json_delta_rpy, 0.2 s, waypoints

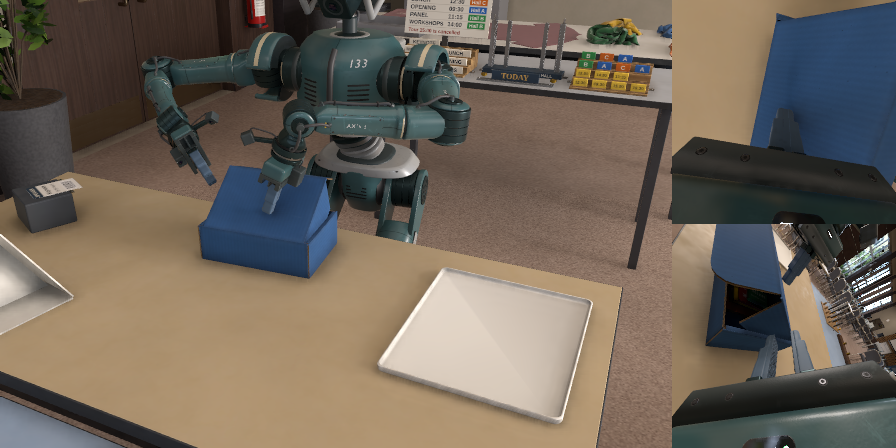R 457 -167 147, 50 78 -36, 54 5 84, 20. L 518 20 130, 5 -35 -94, -100 -8 -3, 0. Base. Camera 1596 650 709, -82 -36 -45, -40 92 -1

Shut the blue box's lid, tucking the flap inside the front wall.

{"right": {"position": {"x": -10.0, "y": 7.4, "z": 21.3}, "rotation": {"roll": -3.3, "pitch": 4.7, "yaw": -2.1}, "grip": 0.00}, "left": {"position": {"x": -0.6, "y": -0.2, "z": -1.6}, "rotation": {"roll": -0.2, "pitch": 0.1, "yaw": -0.1}}, "base": {"forward": 0.1, "left": 0.1, "turn_left": 0.0}}
